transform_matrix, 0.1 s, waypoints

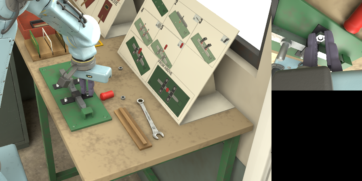R 408 183 948, 1 1 -100, 72 -69 0, 12. Camera 110 -741 1667, 36 72 -60, 90 -43 2
matrix: 0.690 0.724 0.011 0.408 0.724 -0.690 0.006 0.183 0.012 0.004 -1.000 0.948; gripper: 0.012

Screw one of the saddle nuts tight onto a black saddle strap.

matrix: 0.941 0.340 0.009 0.410 0.339 -0.941 0.009 0.183 0.011 -0.005 -1.000 0.947; gripper: 0.000
